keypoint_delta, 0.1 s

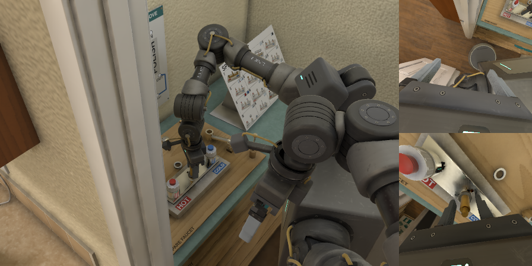R -28 1037 897, 0 100 0, -34 0 94, 45. L 109 575 400, -21 98 2, 55 10 83, 110. Base. Camera 1129, 0 69 72, 100 0 0

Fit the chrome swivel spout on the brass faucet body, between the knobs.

R502470507517500504482500496 L500500500 B500500500
